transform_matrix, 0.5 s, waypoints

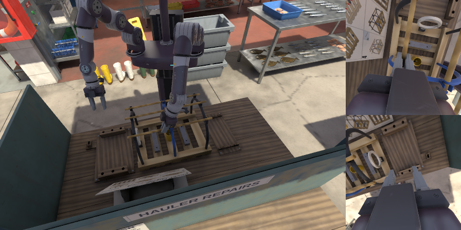R 476 -316 333, 34 6 -94, 18 -98 1, 48. L 551 56 269, 14 -35 -93, -94 -35 0, 11. Base. Camera 1114 207 1033, -65 -11 -75, -11 99 -5
right matrix: 0.923 0.178 0.340 0.476 0.168 -0.984 0.056 -0.316 0.345 0.005 -0.939 0.333; gripper: 0.048
left matrix: 0.324 -0.936 0.135 0.551 -0.867 -0.351 -0.353 0.056 0.378 -0.003 -0.926 0.269; gripper: 0.011
base: 0.000 0.000 0.000

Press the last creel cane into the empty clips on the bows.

right matrix: 0.923 0.178 0.341 0.476 0.169 -0.984 0.056 -0.316 0.345 0.006 -0.939 0.333
left matrix: 0.323 -0.937 0.135 0.551 -0.868 -0.350 -0.352 0.057 0.377 -0.003 -0.926 0.263; gripper: 0.024
